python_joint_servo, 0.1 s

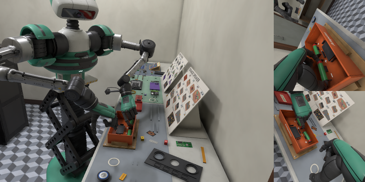R joints 92 69 -98 106 107 -47 -35, 474 -210 929, 0 1 -100, 47 88 1, 47, tips 15 5 124, 15 90 125, 6 43 74, -10 40 66, -21 39 60. L joints 90 38 -116 119 24 -49 47, 431 22 838, 32 18 -93, -51 86 -1, 40, tips 15 -10 124, 15 -85 126, 6 -45 63, -10 -43 56, -22 -42 51. Torso joints 278. Base. Camera 917 -659 1347, -52 77 -37, 82 58 5
right.servo_j([1.599, 1.209, -1.713, 1.853, 1.859, -0.816, -0.604])
right.gripper.move(0.047)
right.move_thumb(0.015, 0.005, 0.124)
right.move_index(0.015, 0.090, 0.125)
right.move_middle(0.006, 0.043, 0.074)
right.move_ring(-0.010, 0.040, 0.066)
right.move_little(-0.021, 0.039, 0.060)
left.servo_j([1.563, 0.660, -2.027, 2.083, 0.415, -0.850, 0.812])
left.gripper.move(0.040)
left.move_thumb(0.015, -0.010, 0.124)
left.move_index(0.015, -0.085, 0.126)
left.move_middle(0.006, -0.045, 0.063)
left.move_ring(-0.010, -0.043, 0.056)
left.move_little(-0.022, -0.042, 0.051)
torso.move(0.278)
base.move(0.000, 0.000, 0.000)

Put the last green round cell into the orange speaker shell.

left.servo_j([1.562, 0.660, -2.027, 2.082, 0.413, -0.849, 0.813])
left.gripper.move(0.041)
left.move_thumb(0.015, -0.009, 0.124)
left.move_index(0.015, -0.086, 0.126)
left.move_middle(0.006, -0.044, 0.063)
left.move_ring(-0.010, -0.042, 0.056)
left.move_little(-0.021, -0.041, 0.052)
